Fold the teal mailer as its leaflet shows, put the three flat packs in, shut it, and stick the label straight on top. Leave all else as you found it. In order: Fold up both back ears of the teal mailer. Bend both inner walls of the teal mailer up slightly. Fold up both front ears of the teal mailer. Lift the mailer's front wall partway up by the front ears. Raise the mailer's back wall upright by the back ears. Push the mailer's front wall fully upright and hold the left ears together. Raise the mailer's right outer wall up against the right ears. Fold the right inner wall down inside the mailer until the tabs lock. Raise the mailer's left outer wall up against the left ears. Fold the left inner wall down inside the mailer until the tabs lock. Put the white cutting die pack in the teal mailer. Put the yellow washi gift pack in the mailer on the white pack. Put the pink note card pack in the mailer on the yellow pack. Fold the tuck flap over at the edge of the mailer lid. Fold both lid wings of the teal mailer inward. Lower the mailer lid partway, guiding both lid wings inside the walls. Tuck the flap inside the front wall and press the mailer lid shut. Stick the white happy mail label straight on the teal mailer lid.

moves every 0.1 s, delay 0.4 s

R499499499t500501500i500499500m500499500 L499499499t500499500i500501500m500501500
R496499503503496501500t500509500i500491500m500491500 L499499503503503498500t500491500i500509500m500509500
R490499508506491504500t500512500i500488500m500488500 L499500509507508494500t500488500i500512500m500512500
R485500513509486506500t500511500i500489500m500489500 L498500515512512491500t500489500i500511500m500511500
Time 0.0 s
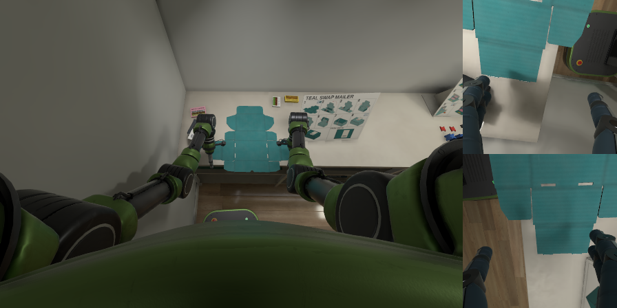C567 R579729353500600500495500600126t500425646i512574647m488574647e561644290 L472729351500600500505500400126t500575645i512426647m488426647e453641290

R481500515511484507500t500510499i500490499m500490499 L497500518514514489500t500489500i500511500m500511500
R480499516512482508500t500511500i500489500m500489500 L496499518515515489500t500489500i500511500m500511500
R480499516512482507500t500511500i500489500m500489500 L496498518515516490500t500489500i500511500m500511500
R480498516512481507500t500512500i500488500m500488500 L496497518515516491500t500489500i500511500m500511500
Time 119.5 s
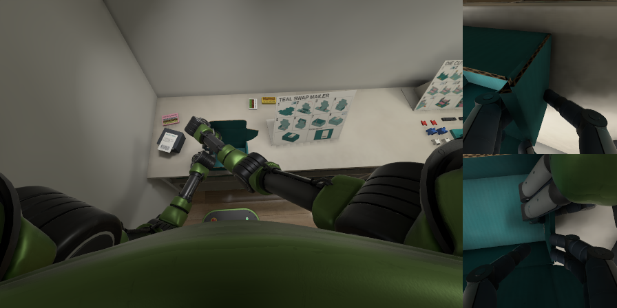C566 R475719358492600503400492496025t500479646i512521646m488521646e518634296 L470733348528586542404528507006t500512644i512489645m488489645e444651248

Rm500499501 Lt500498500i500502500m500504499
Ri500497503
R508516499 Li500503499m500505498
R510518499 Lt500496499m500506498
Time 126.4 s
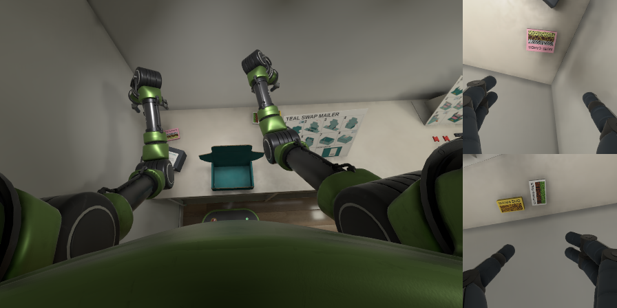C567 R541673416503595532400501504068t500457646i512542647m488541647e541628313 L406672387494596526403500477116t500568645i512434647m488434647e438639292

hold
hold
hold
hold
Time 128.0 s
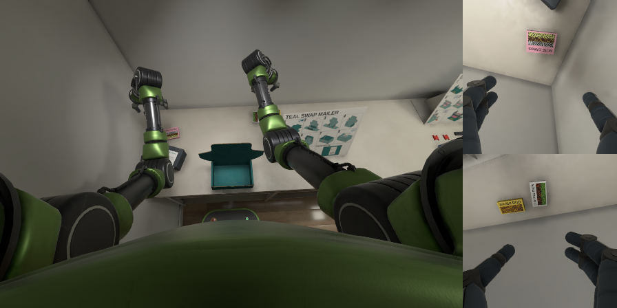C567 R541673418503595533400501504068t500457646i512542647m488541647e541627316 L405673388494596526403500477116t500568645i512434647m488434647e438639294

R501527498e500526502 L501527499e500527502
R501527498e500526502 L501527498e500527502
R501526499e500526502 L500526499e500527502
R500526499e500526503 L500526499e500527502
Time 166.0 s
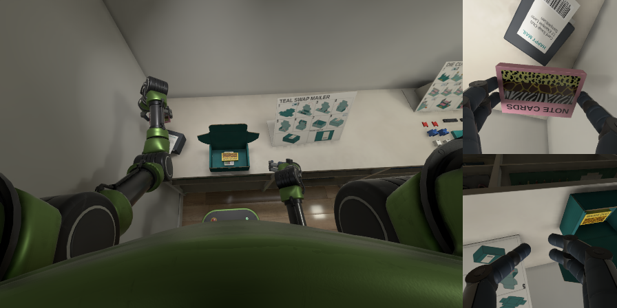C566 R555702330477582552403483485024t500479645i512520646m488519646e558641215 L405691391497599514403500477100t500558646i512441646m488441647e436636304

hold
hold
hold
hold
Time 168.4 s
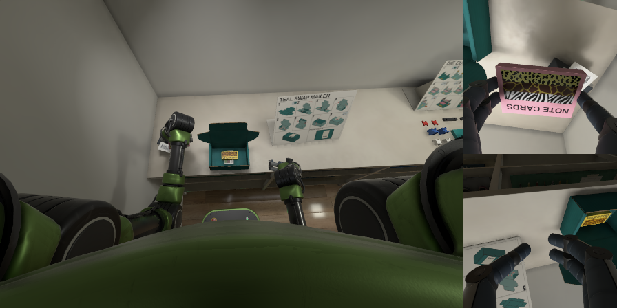C566 R555703328477583551403483485024t500479645i512520646m488519646e558641212 L436696355496597523401500485100t500558646i512441646m488441647e445651259

L568517499505504500500
L569516502505504499500
L569517505505504499500
L566520506504504499500
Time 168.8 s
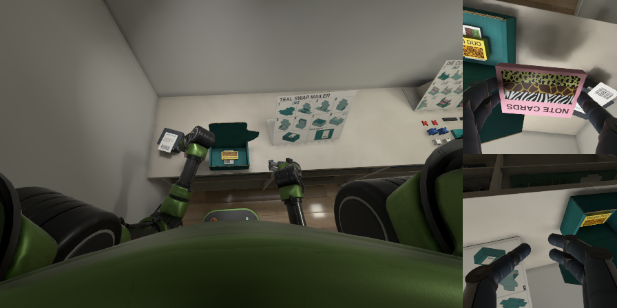C566 R555703328477583551403483485024t500479645i512520646m488519646e558641212 L455701347496596528401499489100t500558646i512441646m488441647e445651252

L562524507502504499500
L549532506497503499500
L535539504492502499500
L519538502491501499500
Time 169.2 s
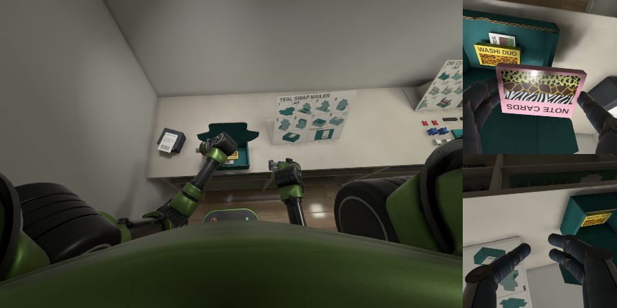C566 R555703328477583551403483485024t500479645i512520646m488519646e558641212 L480707348497594534400499493100t500558646i512441646m488441647e451650259

L509532500492500499500
L503526500495500499500
L501522499496500499500
L500515499
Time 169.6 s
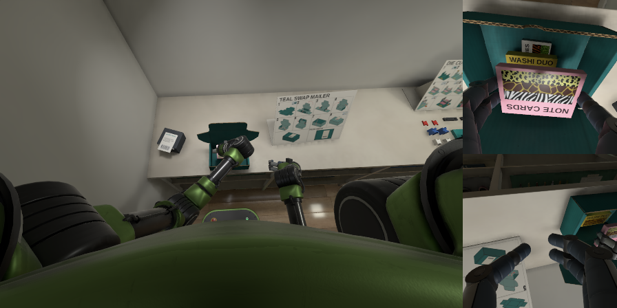C566 R555703328477583551403483485024t500479645i512520646m488519646e558640212 L495718349498595531400499496100t500558646i512441646m488441647e460648269

hold
hold
hold
hold
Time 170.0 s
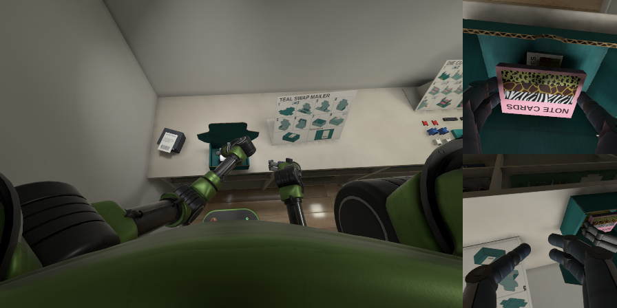C566 R555703328477583551403483485024t500479645i512520646m488519646e558640212 L497727350499597525400500497100t500558646i512441646m488441647e463646273

hold
hold
L499498499
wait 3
Lt500493501i500506501m500506501
Lt500498500i500502500m500502500
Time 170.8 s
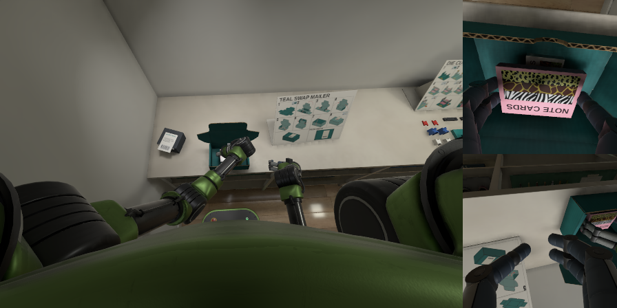C566 R555703328477583551403483485024t500479645i512520646m488519646e558640212 L497728350499597524400500497100t500558646i512441646m488441647e463646273

Lt500501500i500499500m500499500
Lt500502500i500498500m500498500
Lt500503500i500497500m500497500
Lt500503500i500497500m500497500
Lt500503500i500497500m500498500
L499500499t500503500m500499500
Li500500501
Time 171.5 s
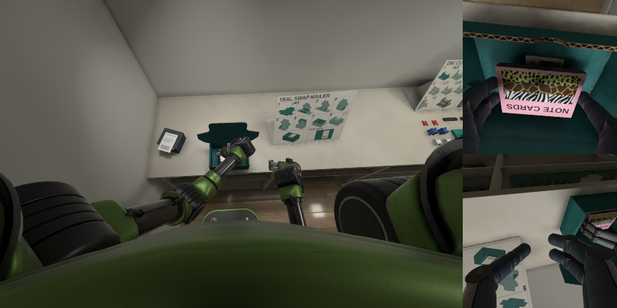C566 R555703328477583551403483485024t500479645i512520646m488519646e558640212 L497728350499597524400500497105t500560646i512438646m488438647e463646273

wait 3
R493490504500505504500t500499500i500501500m500502500 L499487497503500500500
R486481509499510508500 L498475495507500500500t500496500i500503500m500503500
R480472513499515512500 L493462491511501500500t500488500i500511500m500511500
R478469514498517513500 L487458487513501499500i500511500
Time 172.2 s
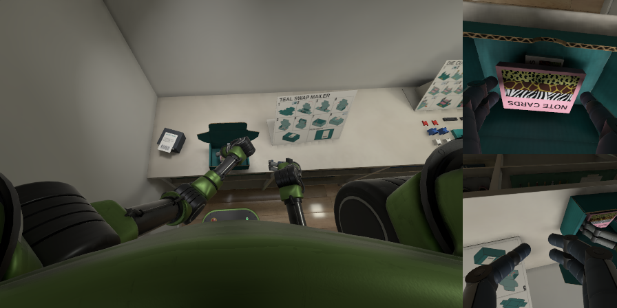C566 R555703328477583551403483485024t500479645i512520646m488519646e558640212 L497728350499597524400500497111t500564646i512436647m488437647e463646273

R476467515499519514500 L473465483512503494500t500489500i500511500m500511500
R476467515499519515500 L460477480510505489500t500489500i500511500m500511500
R475467515499519515500 L448488478509507485500t500489500i500511500m500511500
R475467515498518515500 L444493477508507484500t500489500i500511500m500511500
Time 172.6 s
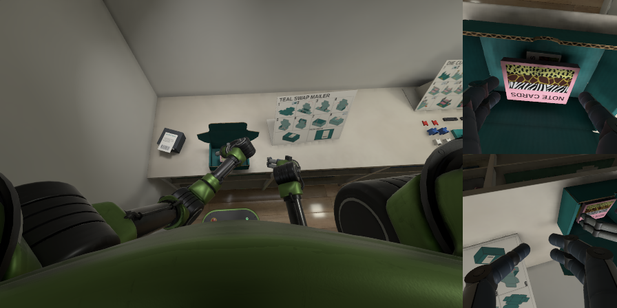C566 R551697331476581553404474496026t500478645i512520646m488521646e560643216 L496721348500595532400500497098t500557646i512443647m488443647e458649265

R474468516498518515500 L448496479507506485500t500488500i500512500m500511500
R474470516499518515500 L458497482506505487500t500488500i500512500m500512500
R473472517501518516500 L473498488t500488500i500512500m500512500
R471475517502517516500 L487498493503502496500t500489500i500512500m500512500
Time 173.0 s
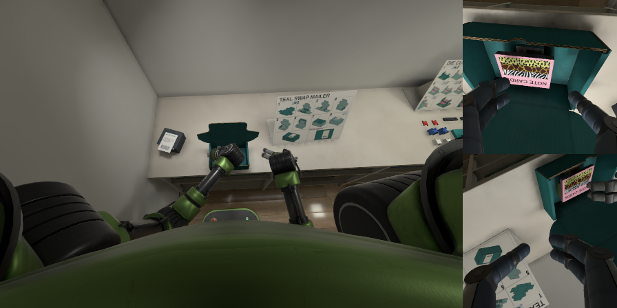C566 R544687336475578558410459516026t500478645i512520646m488521646e562646225 L484713343513590541401512503072t500544646i512455647m488455647e442651247

R470477517503517516500 Lt500494500i500506500m500506500
R468478517503517516500 Lt500496500i500505500m500506500
R467479517503517516500 Lt500496499i500503499m500503499
R467479517504517516500 Lt500499500i500501500m500501500
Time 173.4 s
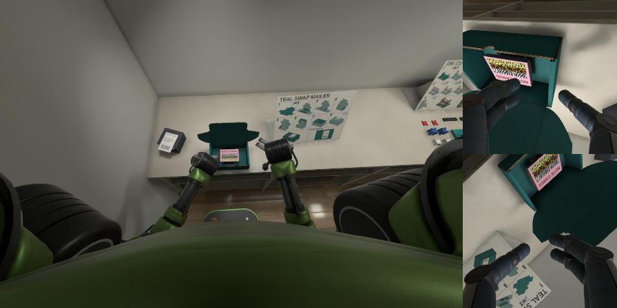C566 R537678342474574562422446531026t500478645i512520646m488521646e562648233 L472712338526585545404525509048t500532646i512467647m488467647e437650235

R468480517504517516500 Li500501500m500501500
R468481517503517516500 Lt500501500
R470485519501517516500 Li500501500
R472489520498517516500
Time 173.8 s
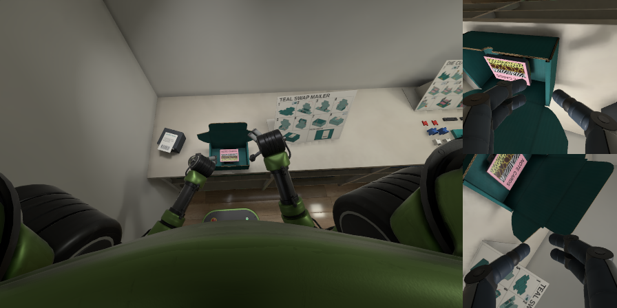C566 R525670348475566570442431544026t500478645i512520646m488521646e560650243 L471712337527584546404526510032t500524645i512475647m488475647e436649232

R474494521495517515500
R476498522492516514500
R478500522490516514500
R480502521490515513500
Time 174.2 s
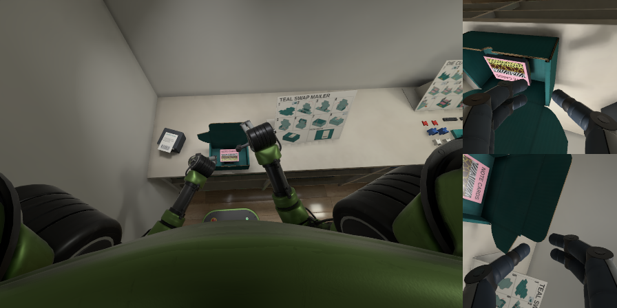C566 R515664355478560577465422551026t500478645i512520646m488521646e556651251 L471712337527584546404526510032t500525645i512476647m488476647e436649233

R486501515493511510500
hold
hold
hold
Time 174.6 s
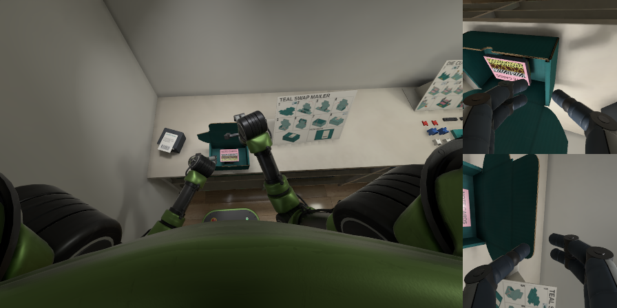C566 R508664361482563576485422561026t500478645i512520646m488521646e552651260 L471712337527584546404526510032t500525645i512476647m488476647e436649232

hold
hold
hold
hold
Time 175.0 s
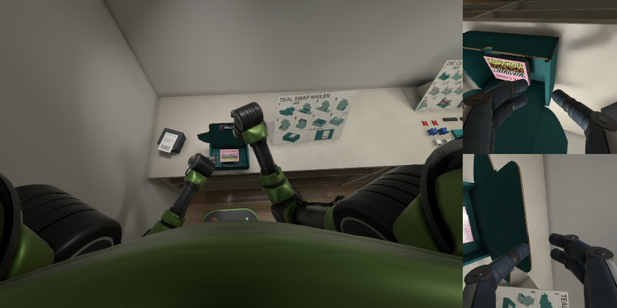C566 R505664365484566573498425566026t500478645i512520646m488521646e549651266 L471712337527584546404526510032t500525645i512476647m488476647e436649232

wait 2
R499509501497500500500 L500512504497500500500
R497517503495500500500 L499523508494500500500
R497522504494500500500 L499532510493500500500
R498521503 L499534510
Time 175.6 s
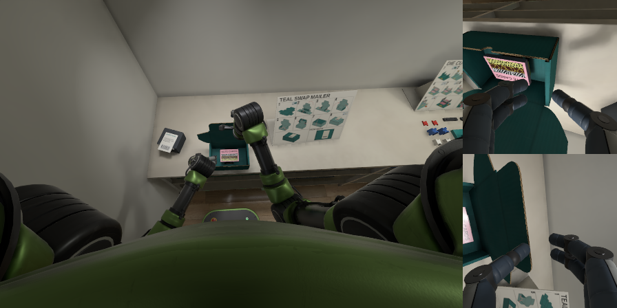C566 R505664365484566573498425566026t500478645i512520646m488521646e549651266 L471712337527584546404526510032t500525645i512476647m488476647e436649232

R500519501497500500500 L500533509
R500516499 L500530507
L500521503
R500505498
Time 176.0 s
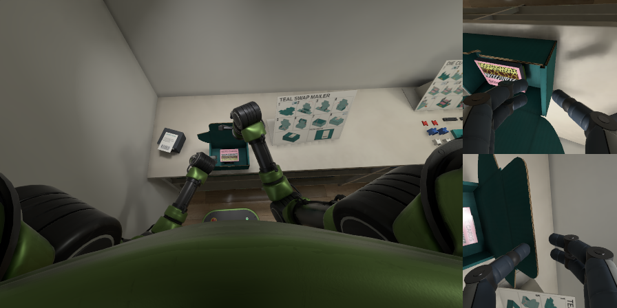C566 R504670366484570570498429570026t500478645i512520646m488521646e548650267 L471721340527587541404526509032t500525645i512476647m488476647e440650238

L500504500
Rt500504500i500497500m500497500 Lt500496500i500504500m500505500
Rt500505500i500496500m500496500 Lt500495500i500505500
Lt500495500i500505500m500506500
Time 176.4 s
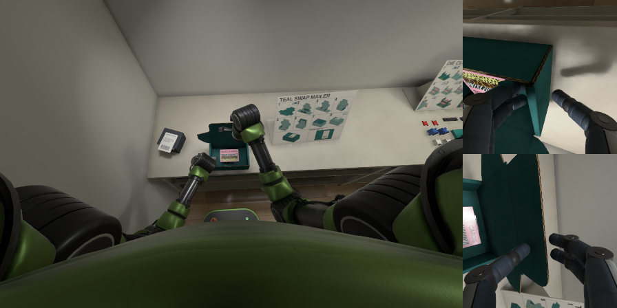C566 R504674366484571569498430571026t500478645i512520646m488521646e549650267 L471729342528587540404526509032t500525645i512476647m488476647e441651241

Rt500505500i500496500m500496500 Lt500495500i500505500m500506500
Rt500505500i500496500m500496500 L500499499t500495500i500505500m500506500
Rt500505500m500496500 Lt500495500i500505500m500506500
Rt500505500i500496500m500496500 Lt500495500i500505500m500506500
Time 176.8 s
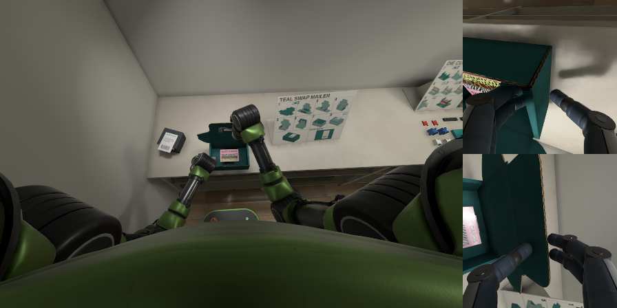C566 R504675366484571569498430571019t500482645i512517646m488518646e549650267 L471729342527587540404526508024t500521645i512480647m488480647e441651241

Rt500505500i500496500m500496500 Lt500495500i500505500m500506500
Rt500499500i500501500m500496500 Lt500495500i500505500m500506500
Rt500499500i500501500m500496500 Lt500501500i500505500m500501500
Rm500495500 Lt500498499i500501499m500503498
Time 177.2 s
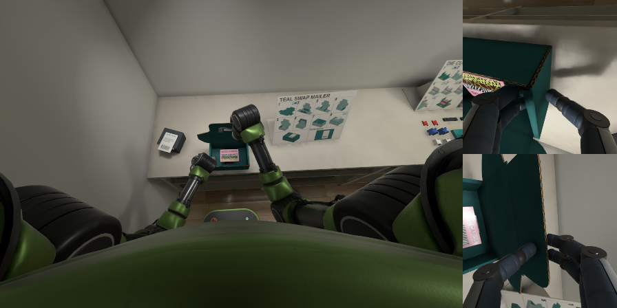C566 R504675366484571569498430571010t500487646i512514646m488514646e549650267 L471729342527587540404526508012t500515645i512485647m488487647e441651242

Rt500502500i500499500m500499500 Lt500489495i500508496m500510495
Rt500512495i500491497m500494497 Lt500479490i500514493m500517492
Rt500521489i500484493m500487493 Lt500474486i500519491m500521490
Rt500525485i500480491m500481490 Lm500521490
R501500495504500500500t500522487 L500500499t500477487i500519491
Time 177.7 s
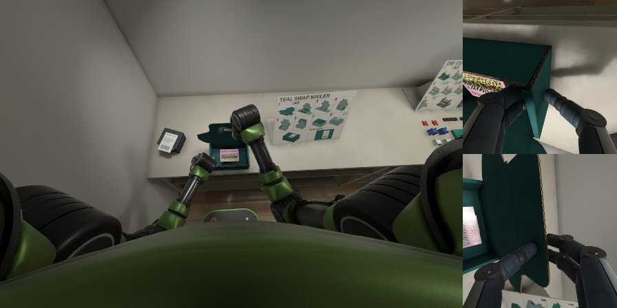C566 R504675366484571569498430571009t500487646i512515647m488511647e549650267 L471729342527587540404526508008t500514646i512488647m488489647e441651242

R501502490508500500500t500519489m500481490 L500502499
R501504487511500500500t500518491m500480490
R501505485511500500500
R502507485510500500500t500517491
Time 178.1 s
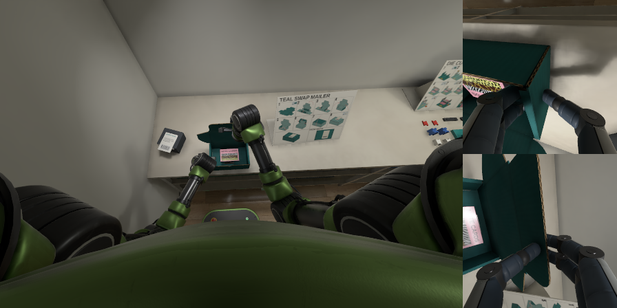C566 R504675366484571569498430572000t500494642i512511646m488509646e549650266 L471729342527587540404526508004t500510644i512489646m488490646e441651242

R502509485510500501500
R502512484510500501500
R502515483511500500500t500516492i500481491m500479489
R502519481513500500500
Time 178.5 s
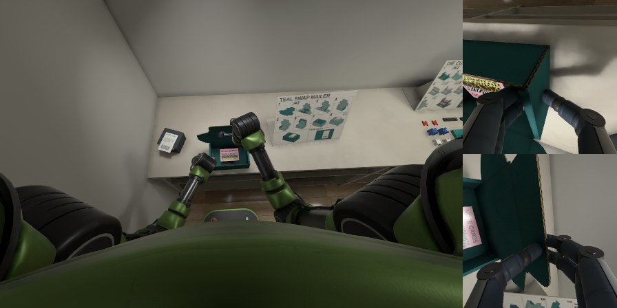C566 R504676363484565575498424565000t500494642i512511646m488509646e552651260 L471730342527587540404526508003t500510644i512489646m488490646e442651242

R502524480514500500500t500513494m500478488
R502529482517500500500
R502532485521500500500
R501533490523500501500
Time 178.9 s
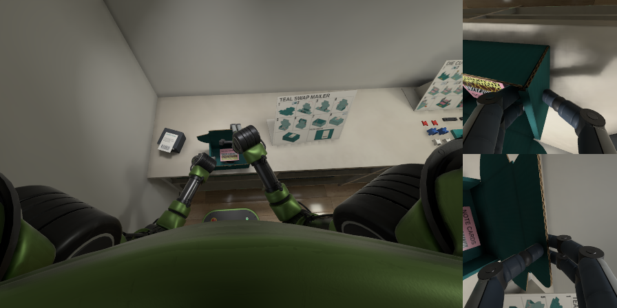C566 R504678358483554582499416555000t500497641i512512646m488510646e559651249 L471730343527587540404526508003t500510644i512489646m488490646e441651243

R501534493525499501500
R501534498525499501500
R501533502525499501500i500484493 Lt500478488i500520490
R501530507523499501500
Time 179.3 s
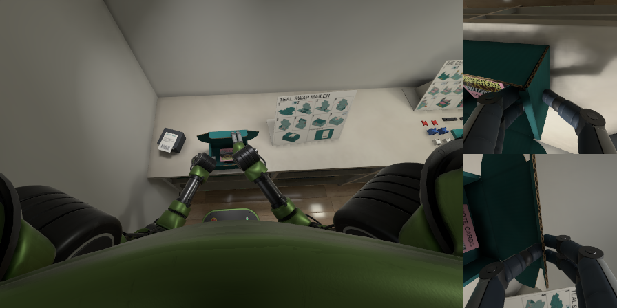C566 R504684354484539590499408540000t500496642i512510645m488510646e565650242 L471730343527587541404526508003t500510644i512489646m488490646e441651243

R500525508520499501500t500517490i500486493
R500510502508499501500
R501494494495500500500
R502479490484500499500
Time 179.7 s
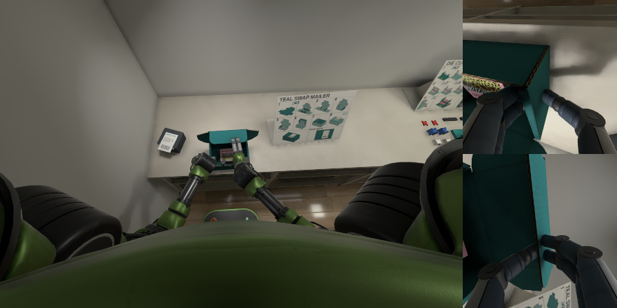C566 R504694354483509598499400509000t500493644i512509645m488510645e569649240 L471730343527587540404526508003t500510644i512489646m488490646e441651243

R501473490479500499500
R500478493483499500500
hold
hold
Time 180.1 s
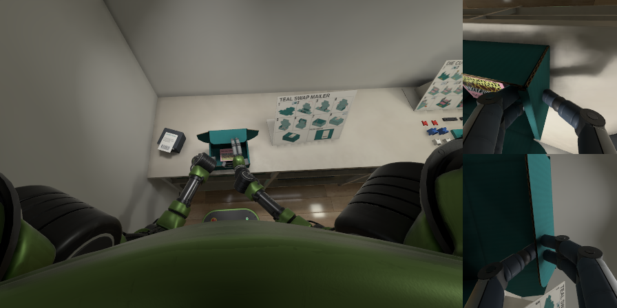C566 R504695354483499599500400499000t500493644i512509644m488510645e569649239 L471730343527587540404526508003t500510644i512489646m488490646e441651242

R500499499498500500500
hold
hold
hold
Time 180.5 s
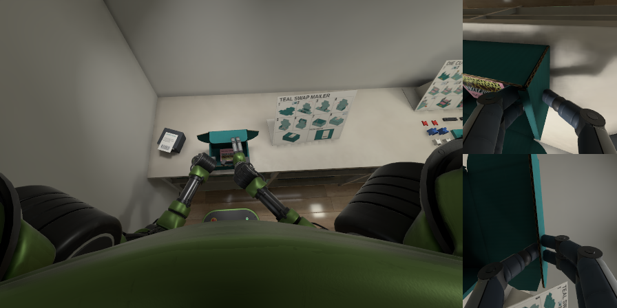C566 R504689352482516597499401516000t500494643i512509644m488509645e570648237 L471730343527587540404526508003t500510644i512489646m488490646e441651242

Rt500508496i500493497m500489495 Lt500489495i500511495m500511495
Rt500501500i500499500m500499500 Lt500499500i500501500m500501500
Rt500499500i500501500m500501500 Lt500501500i500499500m500499500
Rt500497500i500503500m500503500 Lt500503500i500498500m500497500
Rt500496500i500503500m500503500 Lt500504500i500497500m500497500
Rt500490500i500508500m500507500 Lt500509500i500492499m500491499
Rt500490501i500510501m500509500 Lt500510501i500489500m500490500
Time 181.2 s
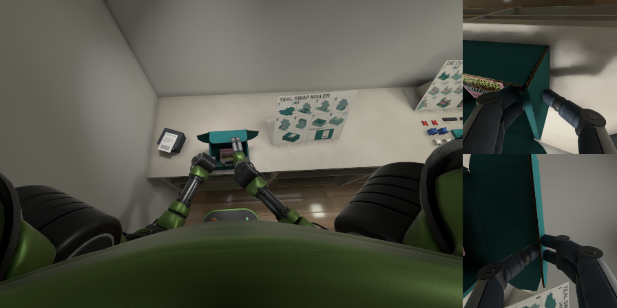C566 R504689352483517597499401517000t500493644i512510645m488511646e570648238 L471730343527587540404526508007t500512645i512487647m488488647e441651242

Rt500491501i500511501m500509500 Li500492500
R500499499t500495502m500507501 Li500496500m500496500
Ri500502501
R500496492t500498501i500499501m500502501 L499491497501501498500t500501500
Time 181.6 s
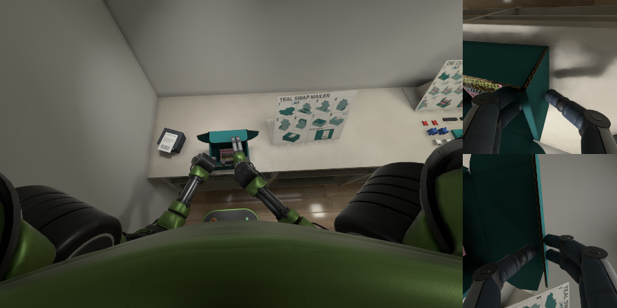C566 R504689352483517597499401517016t500485644i512517645m488517646e570648237 L471730342527587540404526508021t500519645i512481646m488481646e441651242

R501492479499500500500m500499500 L496476493502502496500
R504488466498500500500i500498500m500497500 L493463490502502494500
R508485458497500500500i500498500m500496500 L490456489503502493500
R520489459 L490461491502498491500
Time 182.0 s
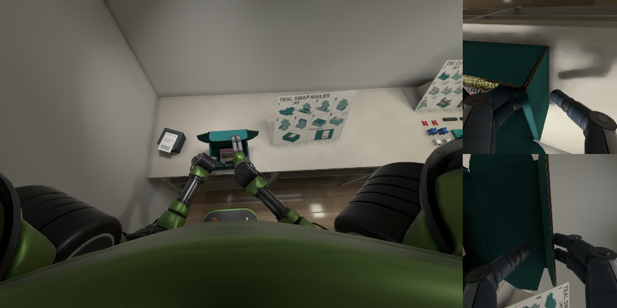C566 R504689352483517597499401517028t500480645i512524647m488524647e571648237 L471729342528587540404527509029t500523645i512477646m488477646e441651242

R537497466i500497500 L491473494499493489500
R545504478497501501500t500497500i500501500m500502500 L493484498496487486500
R541506488493503502500 L494491501494484484500
R530505497489506504500 L494494502494483484500
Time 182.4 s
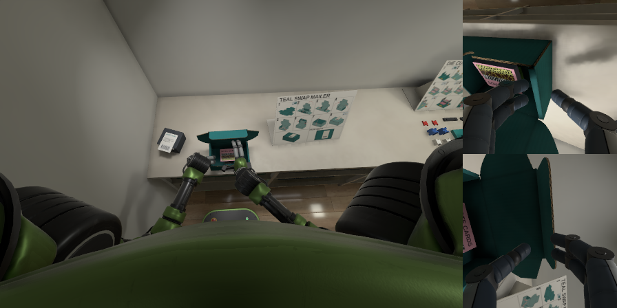C566 R507685341483520596499402520026t500479646i512522647m488521647e579645233 L468717340535584542406533511029t500524645i512477646m488477646e439650233

R520504502484509506500 L493495503494483483500
R515504505481511507500 L493496502494482484500
R512504507480511507500 L493496502493482483500
R512504509479511508500 L493496502493482484500
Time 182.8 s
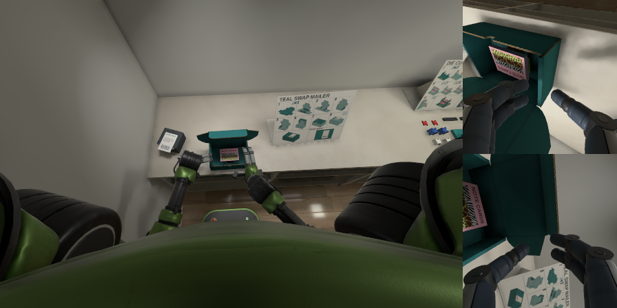C566 R518687335484524596501403524029t500476646i512522647m488522647e583641224 L466713340541580544411546497029t500524645i512477646m488477646e440650232

R512504509480511509500 L493496502493483483500
R512504510481510512500 L493496502494483484500
R513504510482509515500 L493495503494482484500
R513505510483508517500 L493495502493482484500
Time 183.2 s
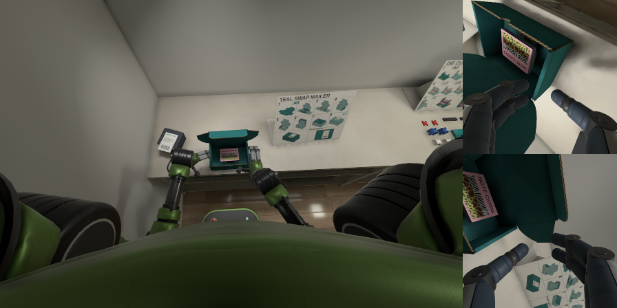C566 R525689337493545589513412545030t500476646i512523647m488523647e575642221 L464711340547575547426562474029t500524645i512477646m488477646e443650233

R514505510484508518500 L493495503493482483500
R514505510485508518500 L493496502493483483500
R514505510486507519500 L493496502493483483500
R514505509489507520500 L493496502493483484500
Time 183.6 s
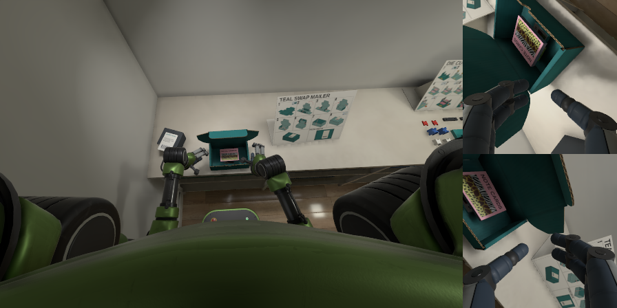C566 R529691340494561579531426560030t500476646i512523647m488523647e564646225 L462710341550570552445572457029t500524645i512477646m488477646e444650234

R515506509492506522500 L494495502493483484500
R515506509495506523500 L494495502493483484500
R515506509496506524500 L494495501493483484500
R515506508497506524500 L493495502494483483500
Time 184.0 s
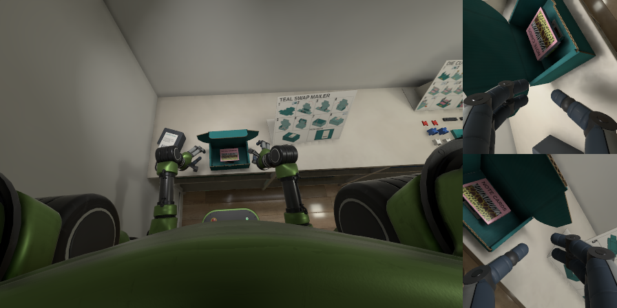C566 R533693343486571569550445567030t500476646i512523647m488523647e556648231 L460709342552564556469576442029t500524645i512477646m488477646e446650236

R515506508498506524500 L493495502494483483500
R514507508501507524500 L493495502493483482500
R514507508505507523500 L493495502493484482500
R514507507508507523500 L493496502493484482500
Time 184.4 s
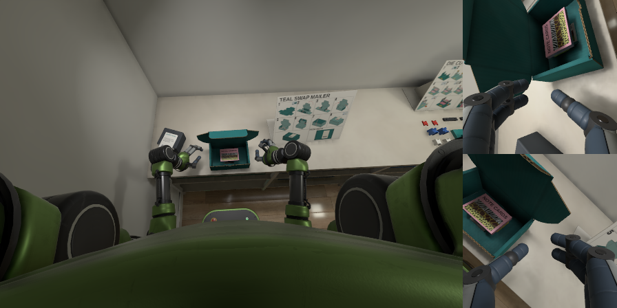C566 R537695346472570566567465566030t500476646i512523647m488523647e551649236 L458707343552559561495574433029t500524645i512477646m488477646e447650237

R513507507509507522500 L493495502494484482500
R512506508510507522500 L493495502493484482500
R511506509510507522500 L493495501493484482500
R509505515508503518500 L493495502493484482500
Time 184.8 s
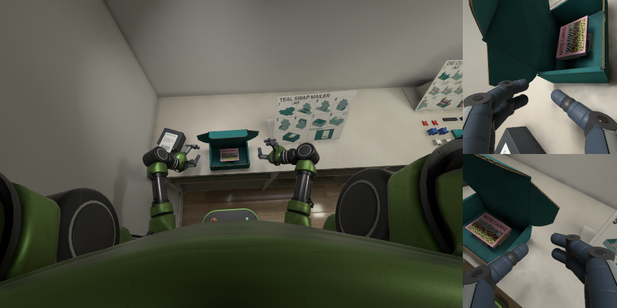C566 R541697349461560570577480561030t500476646i512523647m488523647e549650239 L456706344551555566519568429029t500524645i512477646m488477646e447651238

R506504525503496512500 L494496502494484482500
R503502536500489505500 L494495502494485481500
R499500543497484500500 L493495502495486481500
R498499538496485498500 L493495502495486480500
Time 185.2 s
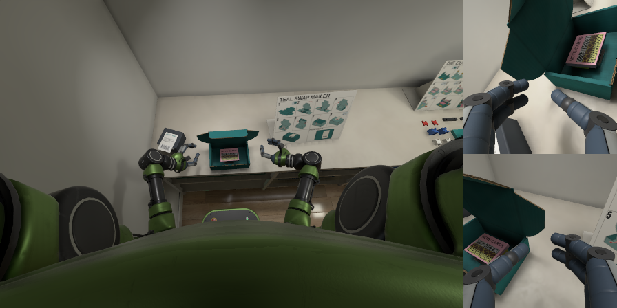C566 R545699352453540579585496553030t500476646i512523647m488523647e549650245 L453704346549549572547554430029t500524645i512477646m488477646e448651239

R498498525 L493495502495486480500
L493495502495487479500
L493495502496487479500
L493496503496487479500
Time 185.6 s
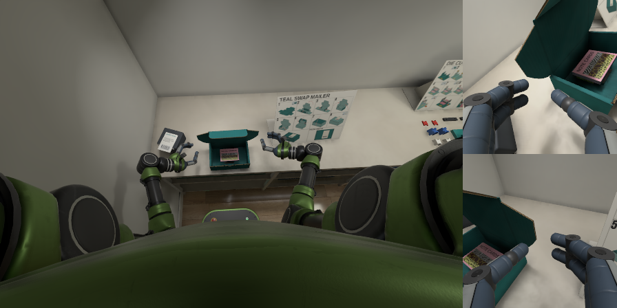C566 R545700365441539571577500564030t500476646i512523647m488523647e557651262 L451702346547544577568538437029t500524645i512477646m488477646e449651239

L494496505496486480500
L495496512495491484500
L496496524494500490500
L497496534494510496500
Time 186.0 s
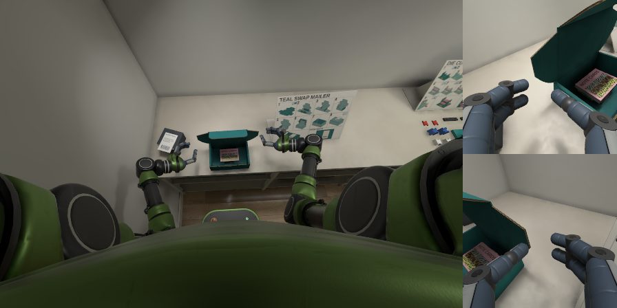C566 R545699367439540568574500567030t500476646i512523647m488523647e559651266 L449701348544538581583517447029t500524645i512477646m488477646e449651240

L498497542494515500500
L499498537495515502500
L500498524
hold
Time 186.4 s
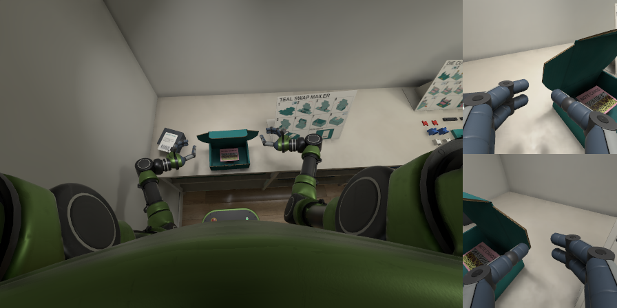C566 R545699368439540568574500567030t500476646i512523647m488523647e559651266 L447700354546537581586501450029t500524645i512477646m488477646e445651247

hold
hold
hold
R490500501499496498500 L509499494499501501500
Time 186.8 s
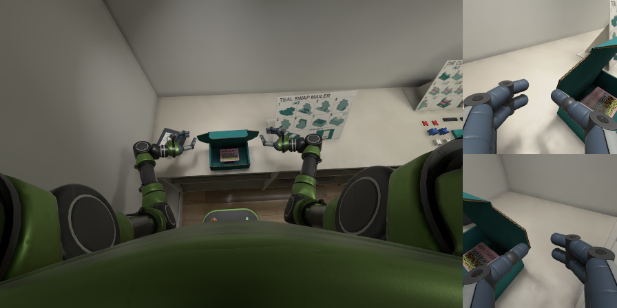C567 R545700367439541568574500567030t500476646i512523647m488523647e559650265 L448700363555541573579500439029t500524645i512477646m488477646e440651258

R480500504498492497500 L519500490497502502500
R472499504496490496500 L527499492496504503500
R470499502496491496500 L530498498496505503500
R478498500497494497500 L522498501497504503500
